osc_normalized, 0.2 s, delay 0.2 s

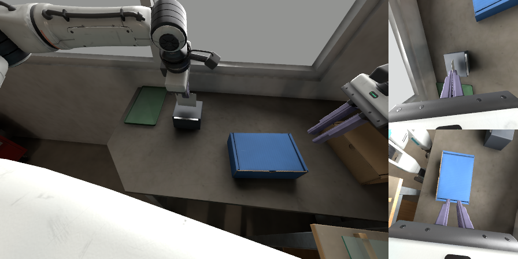R 485 -253 916, -7 27 -96, 96 27 0, 22. L 522 171 940, 41 7 -91, -89 -16 -42, 0. Base. Head 17 53. Camera 141 22 1270, 58 18 -80, 30 -96 0

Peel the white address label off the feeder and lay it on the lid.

[0.000, 0.000, 0.000, 0.000, 0.000, 0.000, 0.66, -0.020, -0.063, 0.002, -0.009, -0.016, -0.088, 1.00, 0.000, 0.000, 0.000, 0.000, 0.000]
